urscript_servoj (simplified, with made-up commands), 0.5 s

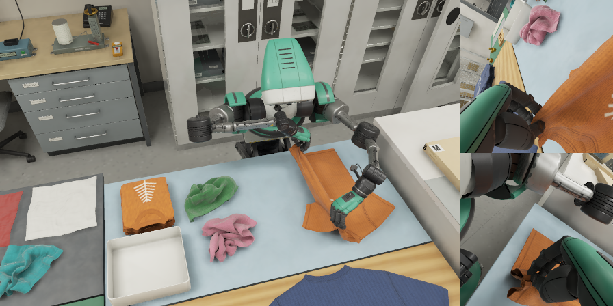R joints 141 42 -91 131 127 -52 -5, 314 41 901, -10 1 -100, -5 100 2, 0, tips 14 50 120, 22 56 125, 3 57 125, -12 52 122, -28 54 109. L joints 114 21 -68 52 102 -74 -63, 736 68 898, 31 -1 -95, -5 100 -2, 0, tips 19 -47 121, 25 -60 126, 3 -54 124, -12 -51 122, -27 -53 109. Torso joints 76. Base. Camera 1444 -477 2077, -69 13 -71, 19 98 -1
right: servoj([2.4633, 0.7256, -1.5847, 2.2921, 2.2135, -0.9076, -0.0791])
right: rq_move(255)
right: set_thumb([0.014, 0.050, 0.120])
right: set_index([0.022, 0.056, 0.125])
right: set_middle([0.003, 0.057, 0.125])
right: set_ring([-0.012, 0.052, 0.122])
right: set_little([-0.028, 0.054, 0.109])
left: servoj([1.9928, 0.3729, -1.1948, 0.9144, 1.7721, -1.2945, -1.0961])
left: rq_move(255)
left: set_thumb([0.019, -0.047, 0.121])
left: set_index([0.025, -0.060, 0.126])
left: set_middle([0.003, -0.054, 0.124])
left: set_ring([-0.012, -0.051, 0.122])
left: set_little([-0.027, -0.053, 0.109])
set_torso([0.076])
set_base([0.000, 0.000, 0.0000])

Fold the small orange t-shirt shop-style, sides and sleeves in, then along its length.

right: servoj([2.5218, 0.6014, -1.5410, 2.1799, 2.2762, -0.9301, -0.0391])
right: set_thumb([0.019, 0.074, 0.106])
right: set_index([0.020, 0.036, 0.116])
right: set_middle([0.004, 0.047, 0.120])
left: servoj([2.0454, 0.4467, -1.2029, 0.9583, 1.7992, -1.3166, -1.1178])
left: set_thumb([0.020, -0.075, 0.104])
left: set_index([0.019, -0.036, 0.116])
left: set_middle([0.004, -0.046, 0.120])
